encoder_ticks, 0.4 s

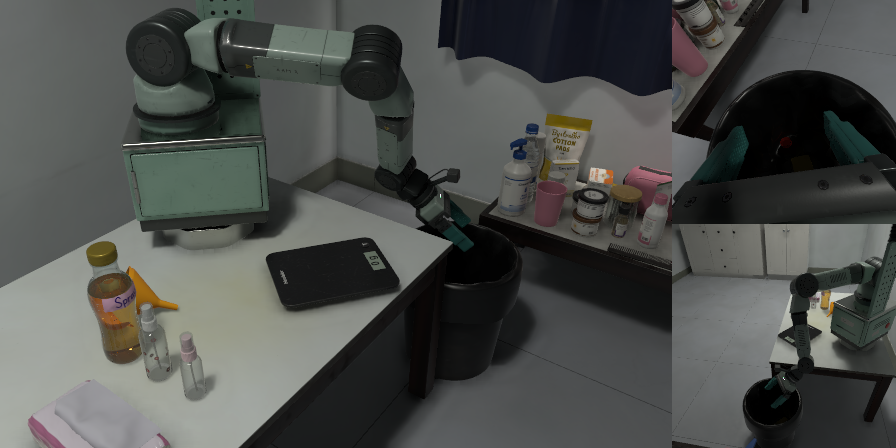R joints -70 88 30 92 23 -53 141, 9 568 349, 20 71 -68, 96 -27 0, 94. Camera 1146 102 1099, -84 13 -52, 15 99 -1
1248,3044,2390,3099,2310,1449,3653,94

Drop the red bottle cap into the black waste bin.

1261,2956,2404,3200,2346,1429,3653,94
